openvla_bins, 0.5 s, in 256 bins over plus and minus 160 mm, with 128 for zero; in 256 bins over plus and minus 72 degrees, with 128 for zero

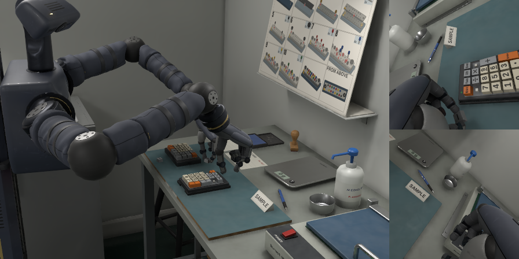R 91 97 1320, -8 94 33, 90 -8 43, 11, tips 15 28 124, 15 66 126, 6 43 74, -10 41 66, -21 39 60. L 45 94 1756, -7 91 41, -76 -31 56, 5, tips 15 -33 125, 15 -61 125, 6 -44 73, -10 -40 65, -21 -39 58. Base. Camera 793, 1 -93 -36

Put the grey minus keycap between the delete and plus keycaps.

128 128 128 128 128 128 30 128 128 128 128 128 128 128 128 128 128 128 128 128 128 128 141 160 56 128 167 144 3 128 128 128 128 128 128 128 128 128 128 128 128 128 128 128 128 128 128
